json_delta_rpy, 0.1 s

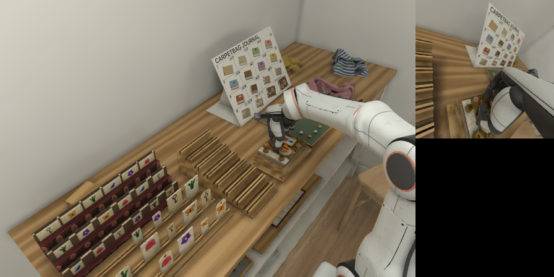R 509 -314 878, 0 0 -100, 70 -72 0, 8, tips 24 45 155, 25 88 157, 9 62 105, -14 57 94, -30 55 84. Base. Camera 92 474 1634, 52 -56 -65, -75 -66 -3

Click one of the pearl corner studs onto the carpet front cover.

{"arm": {"position": {"x": 0.1, "y": -0.1, "z": 1.4}}}
